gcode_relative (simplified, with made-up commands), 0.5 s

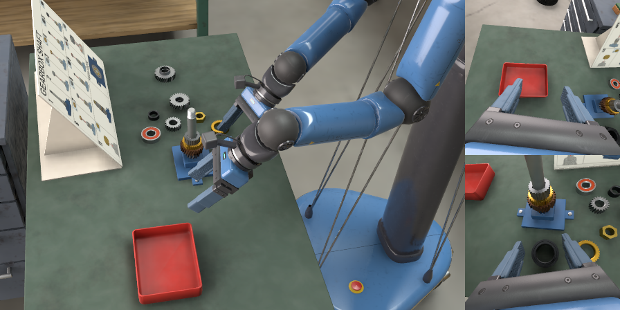R 485 46 55, 65 18 -74, 27 -96 0, 71. L 614 309 188, 66 -11 -74, -17 -98 0, 74. Base. Camera 740 1128 1155, -16 -67 -72, -98 21 3

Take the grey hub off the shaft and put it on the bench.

T1 G91 G1 X57.2 Y11.3 Z59.2 A0.2 B0.0 C-9.7 S53.3
